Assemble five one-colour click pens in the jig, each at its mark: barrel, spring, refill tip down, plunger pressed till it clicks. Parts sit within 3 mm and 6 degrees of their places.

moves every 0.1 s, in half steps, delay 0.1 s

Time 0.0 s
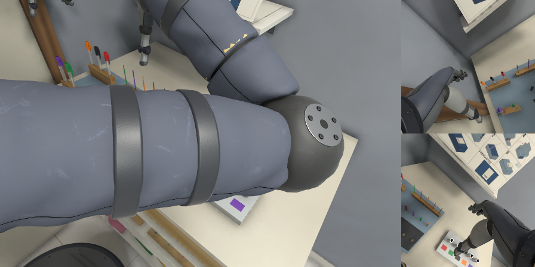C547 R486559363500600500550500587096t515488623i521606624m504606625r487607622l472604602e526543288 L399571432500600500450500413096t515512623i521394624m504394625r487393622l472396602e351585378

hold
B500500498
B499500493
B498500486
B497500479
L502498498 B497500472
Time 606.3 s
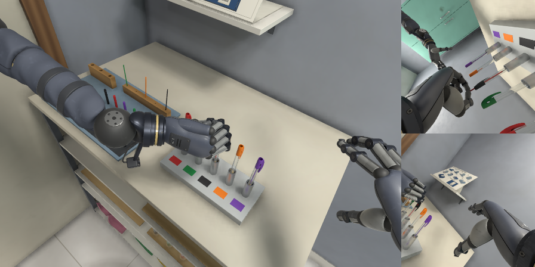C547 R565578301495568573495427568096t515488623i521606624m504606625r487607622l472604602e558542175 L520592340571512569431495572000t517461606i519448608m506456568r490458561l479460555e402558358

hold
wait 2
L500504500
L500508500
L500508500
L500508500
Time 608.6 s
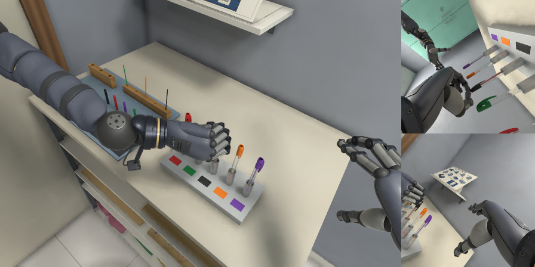C547 R565578301495568573495427568096t515488623i521606624m504606625r487607622l472604602e558542175 L521594340571515569431496572000t517461606i519448608m506456568r490458561l479460555e402559358

L498496500
L500492500
L500490500
L500488500
L500488500
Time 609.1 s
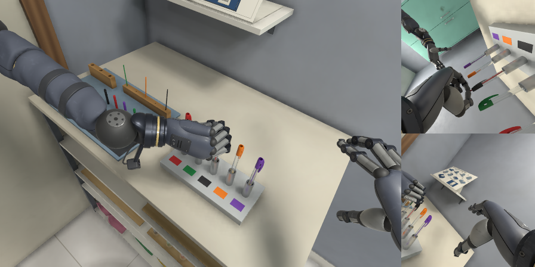C547 R565578301495568573495427568096t515488623i521606624m504606625r487607622l472604602e558542175 L521593340571515569431496572000t517461606i519448608m506456568r490458561l479460555e402558358

L500486500502500500500
L498486500
L498490500
hold
hold
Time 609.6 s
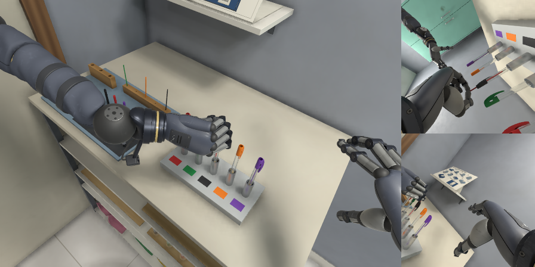C547 R565578301495568573495427568096t515488623i521606624m504606625r487607622l472604602e558542175 L520590340571514569431496572000t517461606i519448608m506456568r490458561l479460555e402556359

hold
L500494498502500498500
L500488498503500495500
L500490498
hold
L500498500
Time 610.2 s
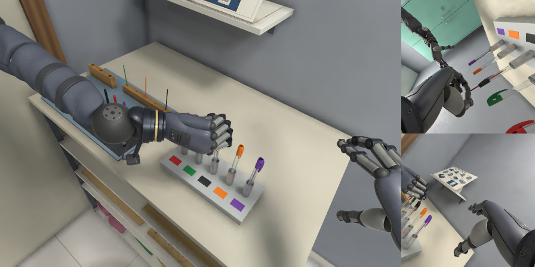C547 R565578301495568573495427568096t515488623i521606624m504606625r487607622l472604602e558542175 L520588340571512569430496572000t517461606i519448608m506456568r490458561l479460555e401557359

Le502494502
hold
hold
L498488500
L498470500
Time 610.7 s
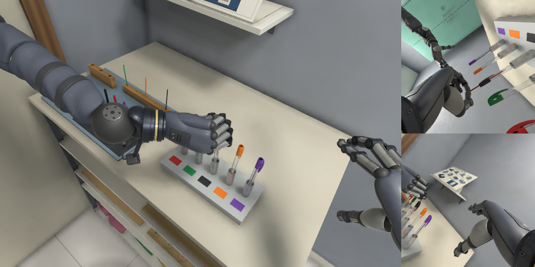C547 R565578301495568573495427568096t515488623i521606624m504606625r487607622l472604602e558542175 L521588340571512569430496572000t517461606i519448608m506456568r490458561l479460555e402556359

L498446500
L496426501e501446518
L492412503e497430521
L483412511e486430516
L458442532e445450510
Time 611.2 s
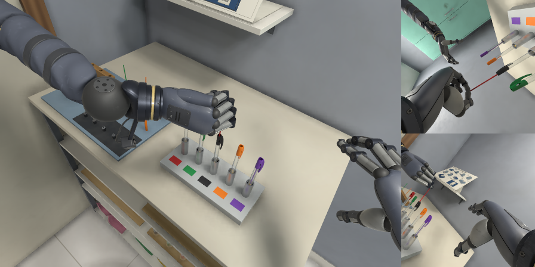C547 R565578301495568573495427568096t515488623i521606624m504606625r487607622l472604602e558542175 L520572340571512569431496572000t517461606i519448608m506456568r490458561l479460555e401545363

L433478556e407476500
L424498564e400488491
L433502554e413492487
L455506537500500502500e439500487
L477510520e466504491
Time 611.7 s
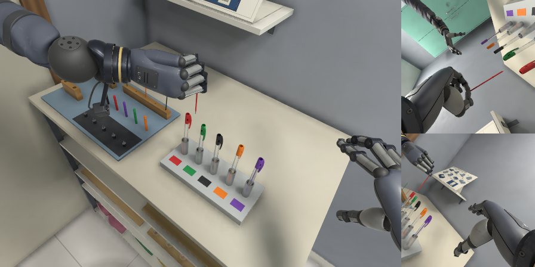C547 R565578302495568573495427568096t515488623i521606624m504606625r487607622l472604602e558542175 L504565353571512569430496572000t517461606i519448608m506456568r490458561l479460555e381537363

L491508509
hold
hold
hold
L504508499500500502500
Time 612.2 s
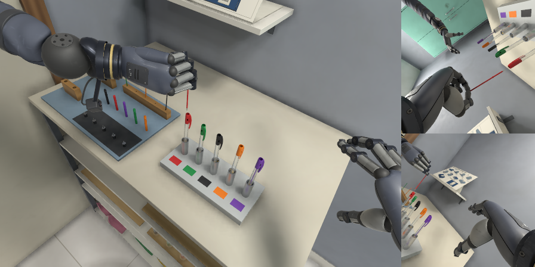C547 R565578301495568573495427568096t515488623i521606624m504606625r487607622l472604602e558542175 L501566356571512569431495572000t517461606i519448608m506456568r490458561l479460555e376537361

L508520499
L506532501500500502500
L502540502
L498554500
L498564500
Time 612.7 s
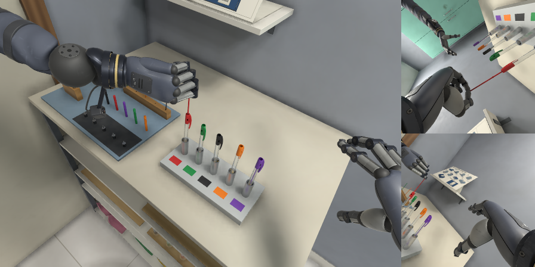C547 R565578301495568573495427568096t515488623i521606624m504606625r487607622l472604602e558542175 L502573356571513569431494572000t517461606i519448608m506456568r490458561l479460555e378541361

L498566500e502546488
L500560500
L500548498
L500532498t501498499
L498514500
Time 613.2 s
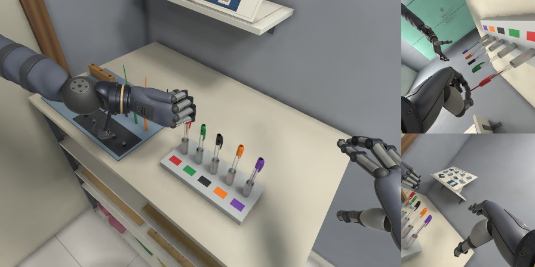C547 R565578301495568573495427568096t515488623i521606624m504606625r487607622l472604602e558542175 L502588356571513569431494572000t517461606i519448608m506456568r490458561l479460555e378553358

L498504500
hold
hold
L500506502
L501512504
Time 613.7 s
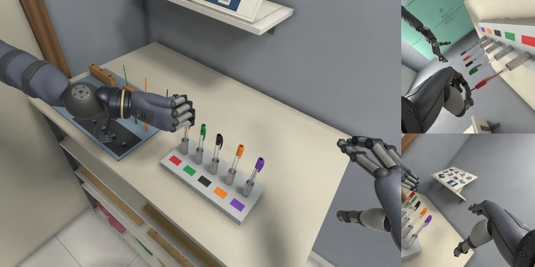C547 R565578301495568573495427568096t515488623i521606624m504606625r487607622l472604602e558542175 L502591356571513569431494572000t518461606i519448608m506456568r490458561l479460555e378555357

L501514504
L500514500
hold
hold
hold
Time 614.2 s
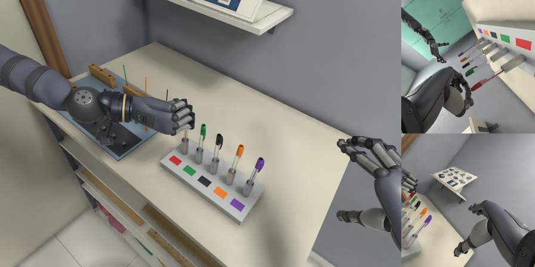C547 R565578301495568573495427568096t515488623i521606624m504606625r487607622l472604602e558542175 L502594356571513569431494572000t518461606i519448608m506456568r490458561l479460555e378557356

hold
Li500502499
Lt500499500i500501500
Lt500501500i500499500
Lt500503500i500498500
Lt500504500i499495500
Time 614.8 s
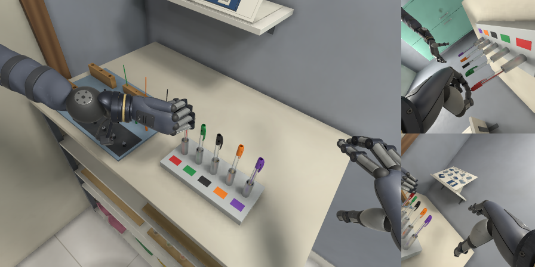C547 R565578301495568573495427568096t515488623i521606624m504606625r487607622l472604602e558542175 L502594356571513569431494572000t518462607i519448608m506456569r490458561l479460555e378557356

Lt500506500i499491500m500500502r500500502l500500502
Lt500504500m500501503
Lm500501504r500500502
Lr500500502l500500502
Lm500500502
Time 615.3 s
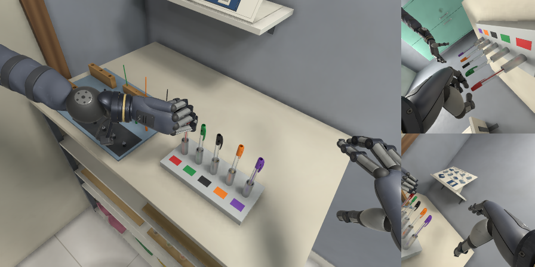C547 R565578301495568573495427568096t515488623i521606624m504606625r487607622l472604602e558542175 L502594356571513569431494572005t518468607i518438608m506457573r490458565l478460558e378557356

Lr500501501
Lr500501501
Ll501501501
R500502500 Lm500500501r500501501
R498510500504500501500
R498520500510500501500
R500536502520500501500
R503548504527500502500
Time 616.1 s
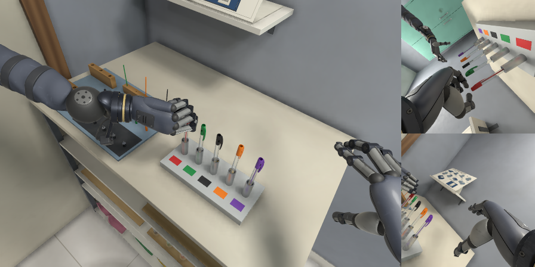C547 R565581302495564577495423564096t515488623i521606624m504606625r487607622l472604602e557545175 L502594356571513569431494572005t518468607i518438608m506457574r490460566l479461560e378557356

R500554502529500502500
R500550502529500502500
R498540502522500501500
R498526502514500500500
R498512502506500501500 L500500500
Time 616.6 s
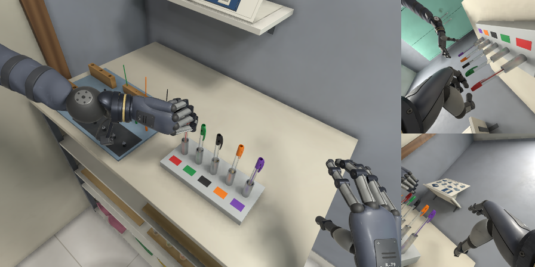C547 R565593303494544589496410544096t515488623i521606624m504606625r487607622l472604602e551564179 L502594356571513569431494572005t518468607i518438608m506457574r490460566l479461560e378557356

R500504500
hold
L500500500
L500498500
L502490498
L507482491500498500500t500502500i500498500
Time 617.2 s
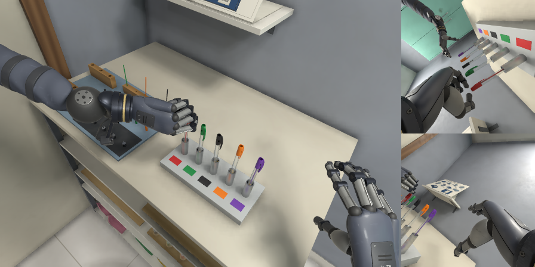C547 R565594303493543590497410543096t515488623i521606624m504606625r487607622l472604602e551566180 L502594356571513569431494572005t518468607i518438608m506457574r490460566l479461560e378557356

L516484473500492498500
L529490453499486496500
L539496438499482494500e573526501
L546498431499482494500
R500500500 L543500433499482496500
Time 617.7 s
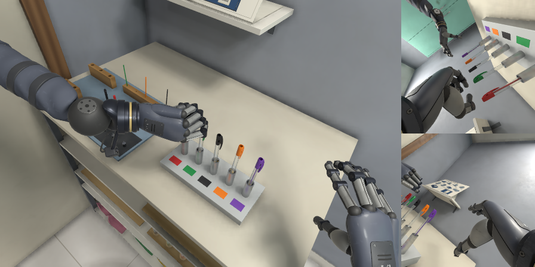C547 R565593303493543590497410543096t515488623i521606624m504606625r487607622l472604602e551566180 L507590348565512575424497565008t517470607i518436608m506457574r490460566l479461560e388559357

L534502444497484496500
L524500460497490496500
L517498475500494498500
L506498487
L501500496
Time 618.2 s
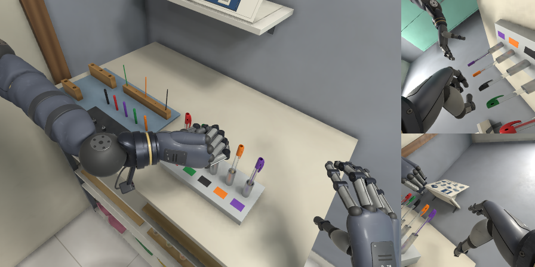C547 R565593303493543590497410543096t515488623i521606624m504606625r487607622l472604602e551566180 L516590334555511583417500556008t518470607i518436608m506457574r490460566l479461560e404569352

hold
hold
L500512500
L500526500
L500546500500500498500e500518488
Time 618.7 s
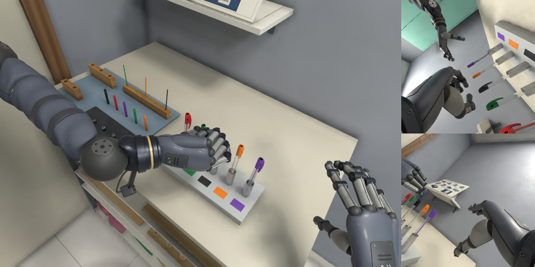C547 R565594303493543590497410543096t515488623i521606624m504606625r487607622l472604602e551566180 L516593334555511583417500556008t518470607i518436608m506457574r490460566l479461560e404570351

L500562500e500524484
L498570500e499530480
L498568500502500500500e499528478
L500552500e501522482
L500534500e502514488
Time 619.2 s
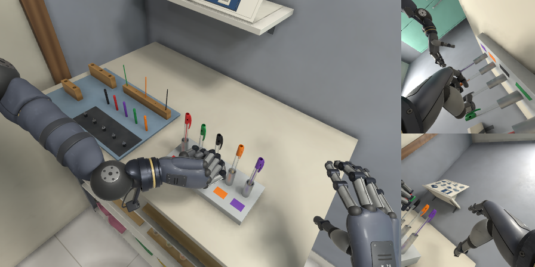C547 R565593303493543590497410543096t515488623i521606624m504606625r487607622l472604602e551566180 L516609334555509583417500556008t518470607i518436608m506457574r490460566l479461560e404577347

L498518500
L500506500
hold
hold
L503498506
L508498515
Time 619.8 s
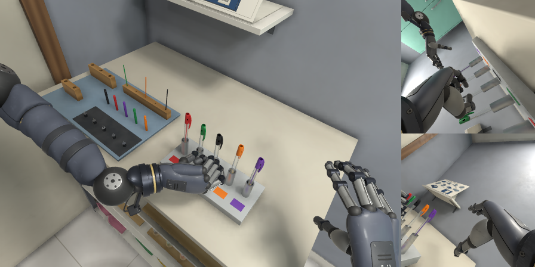C547 R565594303493543590497410543096t515488623i521606624m504606625r487607622l472604602e551566180 L516612334555510583417500556008t518470607i518436608m506457574r490460566l479461560e404577346

L514500524498500500500
L516500528
L516498524
L511500517
L505500507
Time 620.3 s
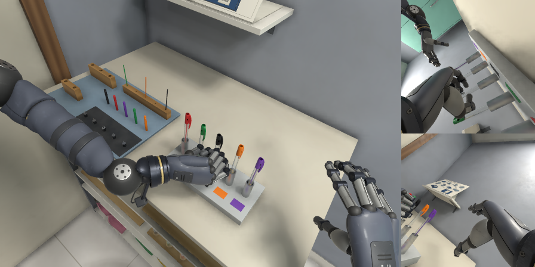C547 R565594303493543590497410543096t515488623i521606624m504606625r487607622l472604602e551566180 L519612340555510583417501556008t518470607i518436608m506457574r490460566l479461560e406576347

hold
hold
Lt500496500i500505500
Lt500495500
Li500505500
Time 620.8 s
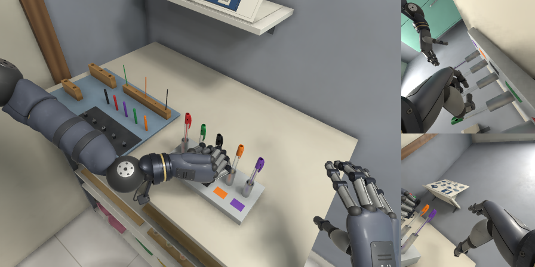C547 R565594303493543590497410543096t515488623i521606624m504606625r487607622l472604602e551566180 L520612341555510583417501556005t518468607i518439608m506457574r490460566l479461560e406576347

Li501506500
Lt500499500
Lt500498500i501506500
Lt500501499i500502499
Lt500498498i500504497m500500498r500499498l500499498
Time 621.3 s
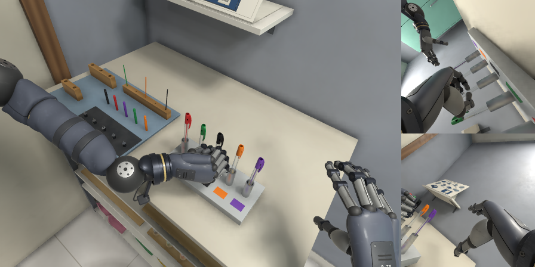C547 R565594303493543590497410543096t515488623i521606624m504606625r487607622l472604602e551566180 L520612341555510583417501556000t517465607i519445609m507457574r490460566l479461560e406576347

Lm500500497r500500497l500500497
Lt501495498i501505498m500500497r500500497l501500497
Lm500500497r500500497l501500497
Lm500500497r500500497
Lm500500497r500500497l500500498
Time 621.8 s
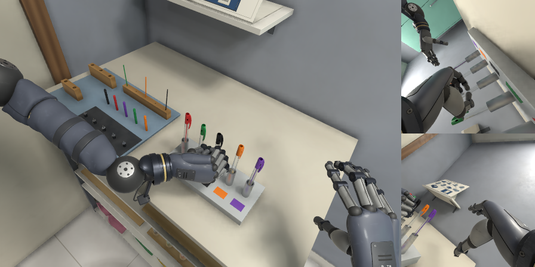C547 R565594303493543590497410543096t515488623i521606624m504606625r487607622l472604602e551566180 L520612341555510583417501556000t518465606i519446608m507457570r490460562l479461556e406576347

Lm500500497r500500497l500499498
hold
L500492502m500500497r500499498l500499499
L500480502
L500464500e502480516
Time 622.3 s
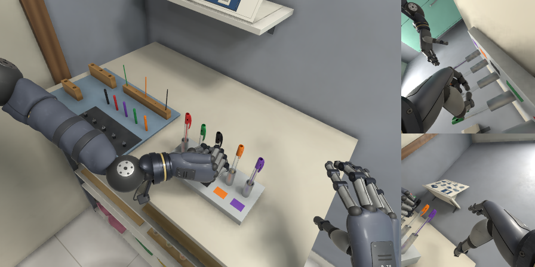C547 R565594303493543590497410543096t515488623i521606624m504606625r487607622l472604602e551566180 L520611341555510583417500556000t518465607i519446608m507457566r490459558l479459553e406576347

L500452500t500496498m500499499r499499499l500499499
L500452500
L500458500
L500472500
L500486500
